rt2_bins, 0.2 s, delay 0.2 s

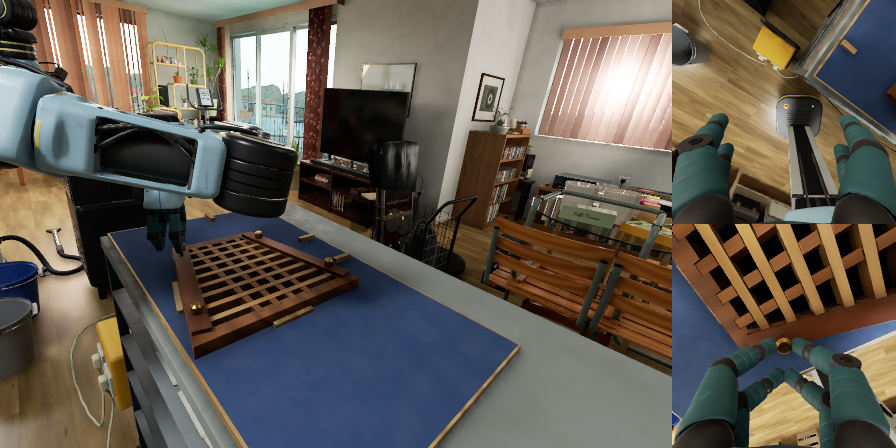R 344 -209 71, 0 -1 -100, -87 -49 1, 12, tips 18 -14 131, 19 14 131, -19 6 128, -19 -6 128. L 385 144 263, 0 0 -100, 0 -100 0, 112, tips 19 66 131, 19 -66 131, -19 -66 131, -19 66 131. Base. Camera -172 -666 372, 91 21 -35, 25 -97 8

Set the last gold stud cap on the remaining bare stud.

0 128 128 125 128 128 128 254 128 128 128 128 128 128 128 128 128 128 128 128 128 128 128 128 128 128 0 128 128 128 128 128 128 128 128 128 128 128 128 128 128 128
